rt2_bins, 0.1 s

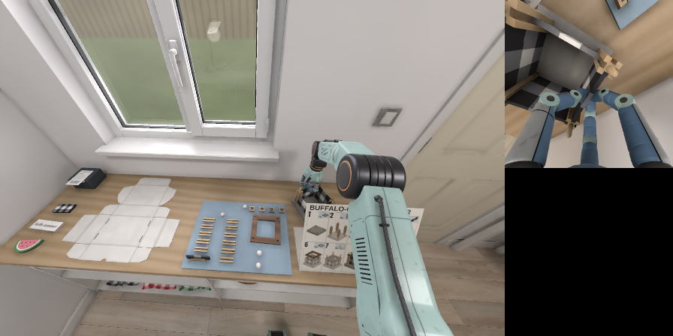R 639 -42 110, 1 0 -100, 91 40 1, 0, tips 0 -11 145, 6 5 143, -3 4 145. Base. Camera 54 215 790, 73 5 -69, 6 -100 0

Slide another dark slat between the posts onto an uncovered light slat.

0 128 128 128 128 128 128 234 128 114 139 142 137 145 113 138 147 128 128 128
